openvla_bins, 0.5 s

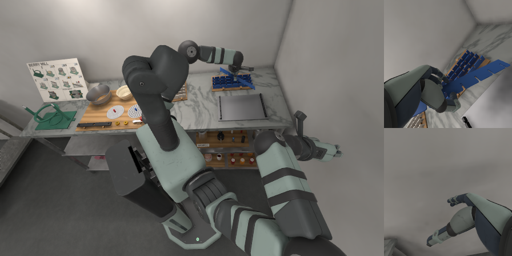R 404 46 552, 45 -17 87, 85 37 -37, 81, tips 13 -11 103, 20 89 104, 5 90 105, -9 33 60. L 262 -308 1048, 13 57 81, -11 82 -56, 17, tips 14 -18 91, 14 -58 92, 5 -38 54, -8 -36 48. Base. Camera 862, -13 -58 -81

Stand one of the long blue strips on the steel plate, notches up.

121 115 138 121 126 112 202 128 138 129 128 116 129 128 118 128 128 129 125 124 129 117 112 133 128 6 128 128 128 128 128 128 128 128 128 128 128 128 128 128 128
